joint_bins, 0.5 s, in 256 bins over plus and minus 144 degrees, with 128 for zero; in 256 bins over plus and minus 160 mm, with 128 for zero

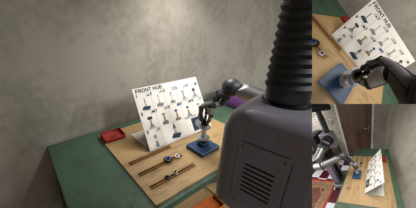R joints 141 116 44 127 -120 -70 25, 394 -359 154, -2 1 -100, 99 -12 -2, 9, tips 11 28 104, 21 49 105, 5 51 105, -9 36 47. Torso joints 844. Base. Camera -14 341 549, 67 -65 -37, -70 -72 -1

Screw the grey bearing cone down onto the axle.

130 96 114 124 135 110 198 0 128 128 128 128 127 128 128 128 128 128 128 128 128 128 128 128
